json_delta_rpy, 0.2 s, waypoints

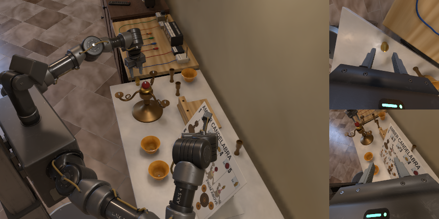R 477 -375 377, 46 59 -67, 79 -62 0, 55. L 695 345 84, 1 0 -100, 100 -8 1, 47. Base. Camera -23 -842 1215, 42 55 -72, 79 -62 -1

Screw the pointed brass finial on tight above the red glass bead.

{"right": {"position": {"x": 0.9, "y": 0.4, "z": 0.3}, "rotation": {"roll": -0.1, "pitch": 0.0, "yaw": 0.0}}, "left": {"position": {"x": 0.7, "y": 1.0, "z": 0.5}, "rotation": {"roll": 0.3, "pitch": 0.4, "yaw": -0.2}}, "base": {"forward": 0.2, "left": 0.0, "turn_left": 0.0}}
